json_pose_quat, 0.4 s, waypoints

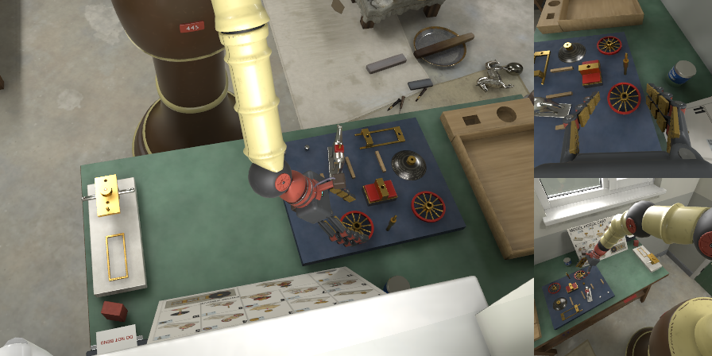R 748 250 75, 15 68 -72, 98 -18 4, 94. Camera 1151 -96 1126, -46 16 -88, 26 97 4
{"arm": {"position": [0.748, 0.250, 0.075], "rotation": [0.226, -0.707, -0.599, -0.301], "gripper": 0.094}}

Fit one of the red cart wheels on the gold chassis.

{"arm": {"position": [0.753, 0.262, 0.069], "rotation": [0.225, -0.707, -0.597, -0.307]}}
